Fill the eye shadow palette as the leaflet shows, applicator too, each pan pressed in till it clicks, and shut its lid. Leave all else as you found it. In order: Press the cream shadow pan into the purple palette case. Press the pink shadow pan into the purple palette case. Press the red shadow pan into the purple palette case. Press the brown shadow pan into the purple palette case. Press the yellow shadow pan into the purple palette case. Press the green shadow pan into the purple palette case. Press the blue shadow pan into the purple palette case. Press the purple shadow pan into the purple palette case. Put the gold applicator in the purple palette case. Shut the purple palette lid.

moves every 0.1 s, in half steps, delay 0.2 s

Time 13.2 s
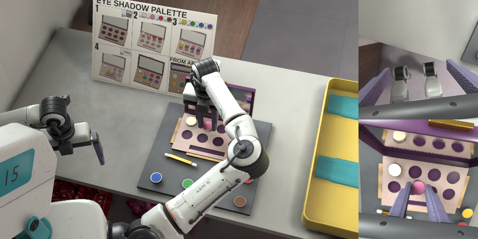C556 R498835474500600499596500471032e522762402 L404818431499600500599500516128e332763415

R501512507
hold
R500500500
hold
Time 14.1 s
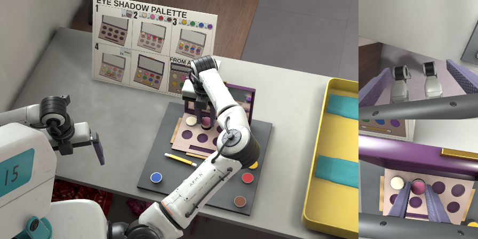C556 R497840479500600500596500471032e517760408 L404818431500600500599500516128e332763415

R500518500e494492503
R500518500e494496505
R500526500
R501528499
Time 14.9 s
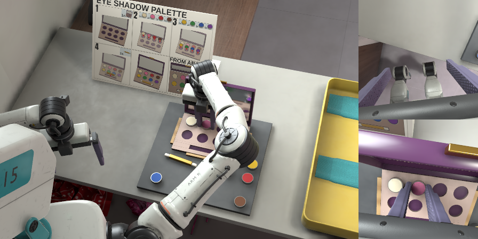C556 R497844479500600501596500471032e516759408 L404818430500600500599500516128e332763415

R501502499499500501510
R500500500499500501509
hold
hold
R500498500
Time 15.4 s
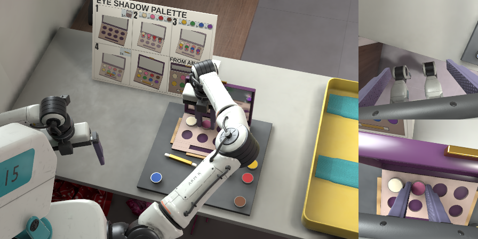C556 R497844479500600500596500471032e516759408 L404818431500600500599500516128e332763415

hold
R500496500
R501480499
R505464493500500500509
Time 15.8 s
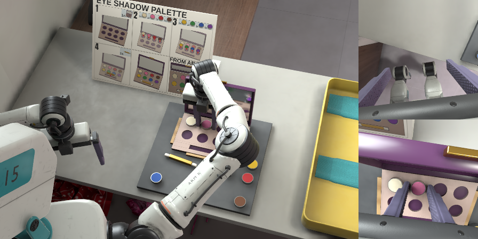C556 R497843479500600500596500471041e516759408 L404818431500600500599500516128e332763415

R520462466
R538470435
R548482422
R551494419
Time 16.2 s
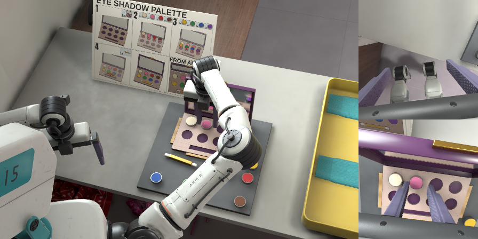C556 R499837476500600500596500472041e518757404 L404818431500600500599500516128e332763415

R552502417
R551502416
R551502416
R551504416e515634443
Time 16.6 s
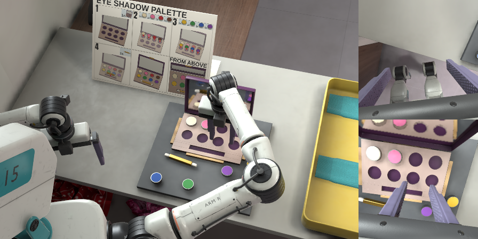C556 R510835458499600501596501472050e532767385 L404818431500600500599500516128e332763415

R549506417e501618445
R549508420e496580445
R537516439e498536450
R522524464e500510465
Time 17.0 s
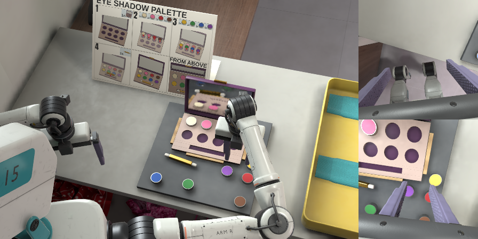C556 R521835440499600502596502472050e536795370 L404818431500600500599500516128e332763415

R511518485
hold
hold
hold
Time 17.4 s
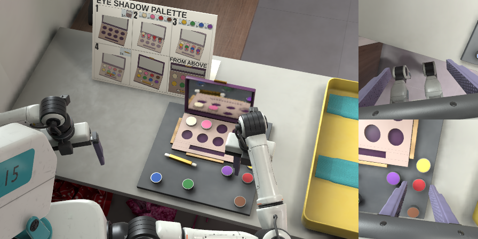C556 R527839431499600501596501472050e535801362 L404818431500600500599500516128e332763415

R501514499
R500526497e501498486
R500526497e502492485
R500518500e502492490
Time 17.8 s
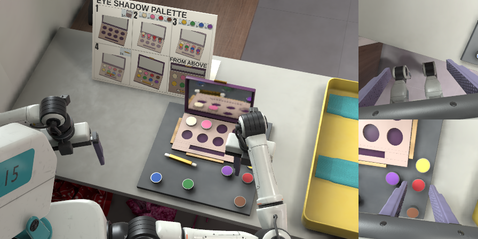C556 R527840431500600500596500472050e535801362 L404818431500600500599500516128e332763415

R501510501e502494496
hold
R500500500
R500498500500500500460
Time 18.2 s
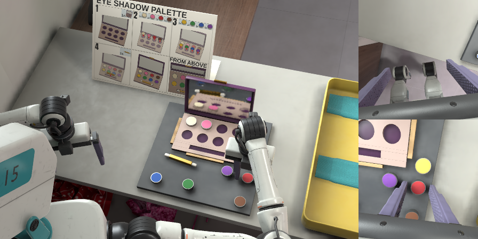C556 R527845431500600500596500472050e536799360 L404818431500600500599500516128e332763415

R500500500500500500460
R500500500500500500460
hold
R500500500500500500460
R500500500500500500490
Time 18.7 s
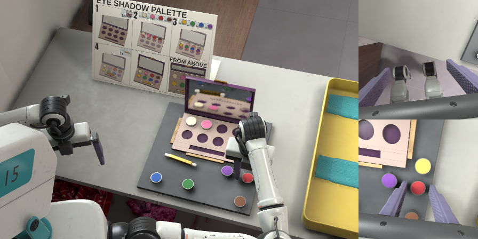C556 R527845431500600500596500472050e536799360 L404818431500600500599500516128e332763415

R500496500500500500490
R499478501500500500490
R497460508
R487456536
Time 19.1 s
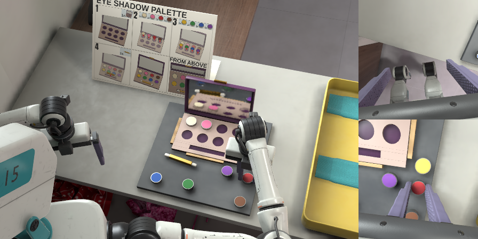C556 R527844431500600500596500472032e536799360 L404818431500600500599500516128e332763415

R473462568
R466478588
R463492596
R463500596
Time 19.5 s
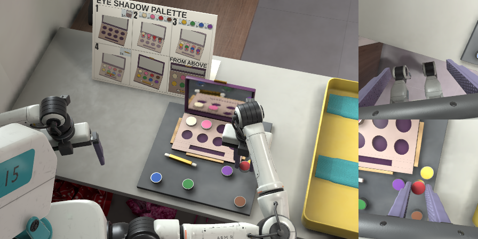C556 R525836436500600500596500472032e537790369 L404818431500600500599500516128e332763415

R461502597
R463504599
R466506593
R474518567
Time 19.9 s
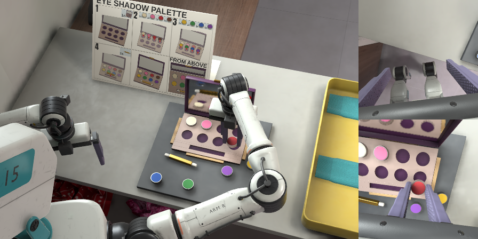C556 R515834460500600499596500471032e531770387 L404818431499600500599501516128e332763415

R485528538
R495520515
Re497494503
hold
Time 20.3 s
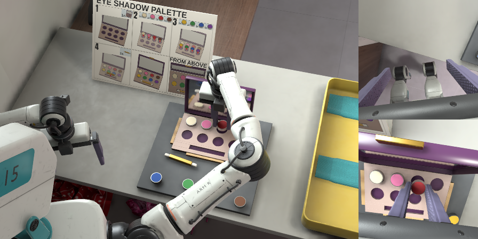C556 R510838475500600499596500471032e522763402 L404818431500600500599500516128e332763415

hold
R500510500
R500518500
R499518499
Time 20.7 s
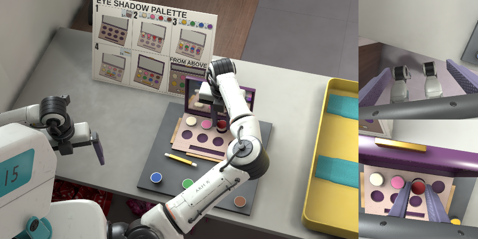C556 R509839475500600500596500472032e522763402 L404818431500600500599500516128e332763415

R500516500
R500518500e497496503
R500520500e496492501
R501524499
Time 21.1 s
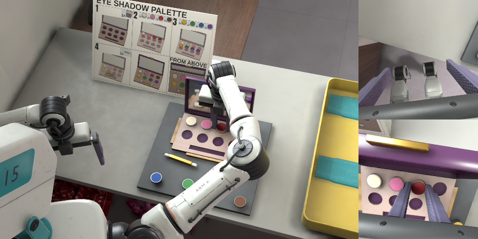C556 R509842475500600500596500472032e522764402 L404818431500600500599500516128e332763415

R501530499
hold
hold
hold
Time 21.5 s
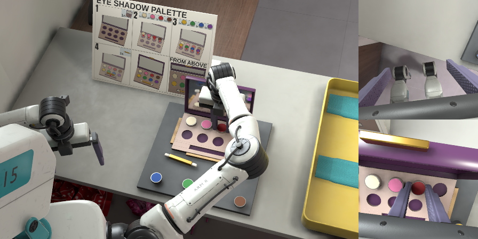C556 R509844475500600501596500471033e521762403 L404818430500600500599500516128e332763415

R499512499
R499502499499500501510
R499500499500500500509
hold
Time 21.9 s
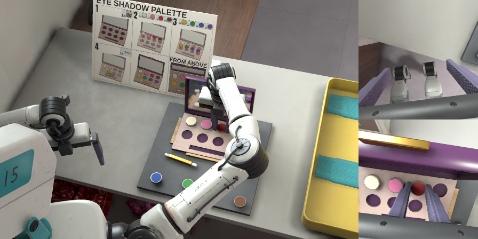C556 R509844475500600500596500471032e521762403 L404818431500600500599500516128e332763415

hold
hold
hold
R500496500
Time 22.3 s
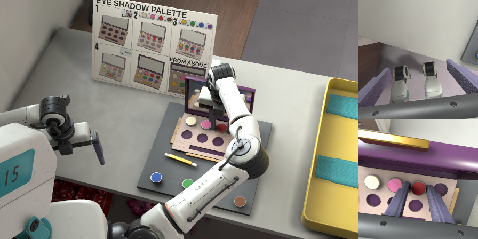C556 R509844475500600500596500471041e521762402 L404818431500600500599500516128e332763415

R501478499
R503458489500500500509
R509458454
R515470416
R519486396
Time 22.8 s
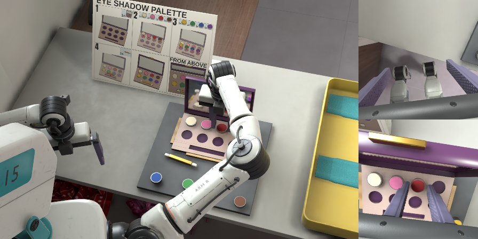C556 R510839474500600500596500471041e522761401 L404818431500600500599500516128e332763415

R518498392
R515502392
R516502393e516632429
R516504404e500610443
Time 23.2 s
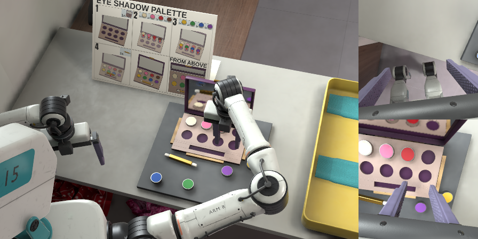C556 R513835453500600502596500471050e534774380 L404818431500600500599500516128e332763415

R515504416e495568447
R514502423e499526439
R515502416e501502424
R516504410e496500415
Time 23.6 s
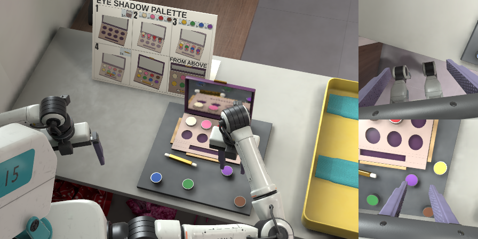C556 R516835433500600502596501471050e536799366 L404818431500600500599500516128e332763415

R512512427e491506427
R508522452e490510450
R505520476e493510474
R503510492e498502491
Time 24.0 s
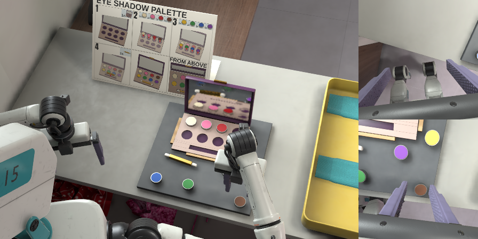C556 R519836415500600501596500471050e534801348 L404818431500600500599500516128e332763415

R500502497
hold
hold
R500510500
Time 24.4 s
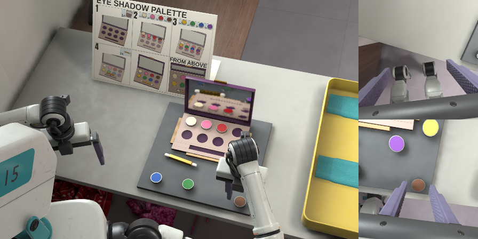C556 R520839412500600500596500471050e533802344 L404818431500600500599500516128e332763415

R500524500
R501526499
R501520499
R500512500
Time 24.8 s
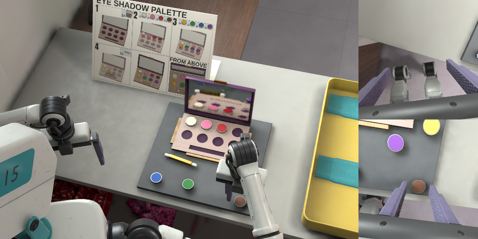C556 R520842412500600500596500471050e533803344 L404818431500600500599500516128e332763415

R500506500
hold
R500500500500500500460
R500500500500500500460
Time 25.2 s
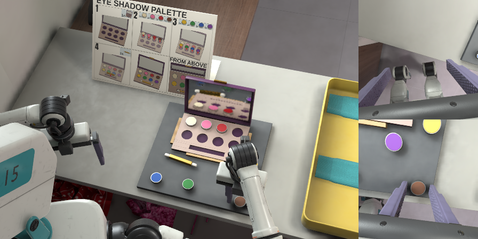C556 R520845412500600500596500471050e533803342 L404818431500600500599500516128e332763415

R500500500500500500460
hold
R500500500500500500460
R500500500500500500490
R500498500500500500490
